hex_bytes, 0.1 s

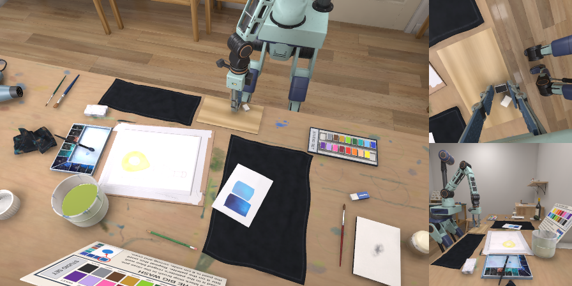R 75 903 782, 1 100 0, 37 0 93, 38. Base. Camera 936, -1 84 55, 100 2 0

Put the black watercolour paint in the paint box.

801800804800800800DC5800800800
